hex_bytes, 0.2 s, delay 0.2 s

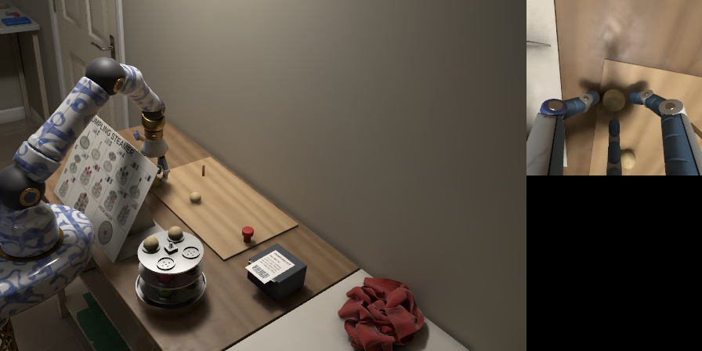R -282 951 1451, 0 100 -1, 94 0 35, 50, tips 0 -33 147, 28 16 147, -28 16 146. Base. Camera 1861, 5 53 84, 100 -9 0

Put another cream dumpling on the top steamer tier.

8027FE827800800800A73800800800800800800800800800800800800
